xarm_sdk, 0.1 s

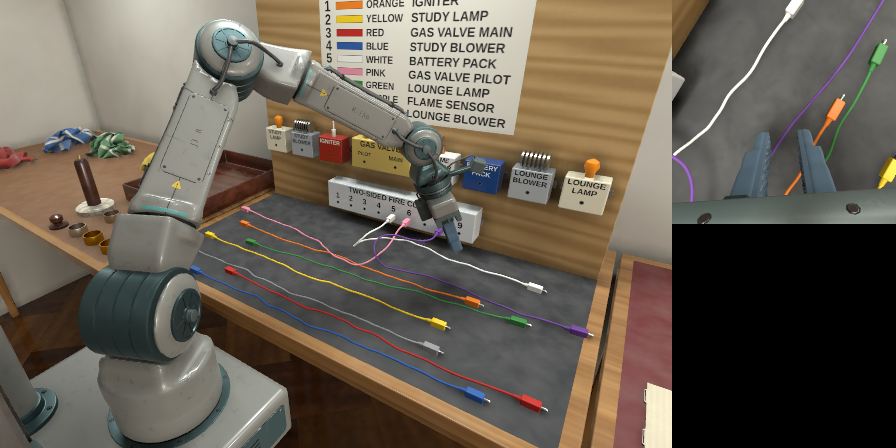R 593 -213 109, 21 -31 -93, -82 -58 0, 22. Base. Camera -131 -440 528, 72 52 -46, 57 -82 -3
arm.set_servo_cartesian([593.3, -212.6, 108.9, 179.7, -22.0, -54.7])
arm.set_gripper_position(168)
base.move(0.0, 0.0, 0.0)

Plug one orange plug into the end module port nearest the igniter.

arm.set_servo_cartesian([580.2, -234.1, 99.8, 179.3, -22.2, -64.5])
base.move(-0.1, 0.0, 0.0)
